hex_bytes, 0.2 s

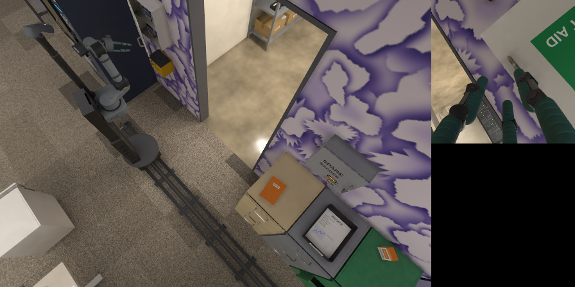R -729 1456 1497, 74 51 43, -51 1 86, 45. Base. Camera 1760, 1 92 38, 100 -1 0

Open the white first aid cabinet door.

7898719A381D7BB81EA50800800800
